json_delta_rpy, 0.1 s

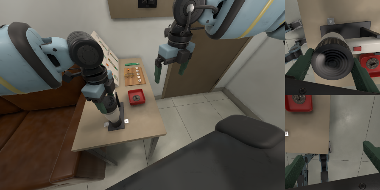R 453 -261 1028, 0 0 -100, 5 -100 0, 110. L 475 5 956, 0 1 -100, 84 -54 -1, 68. Base. Head -23 48. Camera 203 -31 1262, 62 -27 -74, -40 -92 0

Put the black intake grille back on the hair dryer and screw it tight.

{"left": {"position": {"x": -0.3, "y": 0.3, "z": -2.9}, "grip": 0.53}}
